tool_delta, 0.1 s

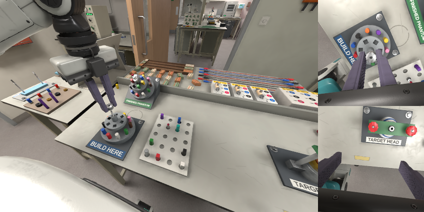R 399 179 48, 0 100 0, 93 0 -36, 128. L -169 241 262, 0 100 1, 60 -1 80, 23. Base. Head 21 43. Camera 382, 0 68 73, 100 0 0

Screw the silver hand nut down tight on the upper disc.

R500500500 L495496504501499500494 B500500500
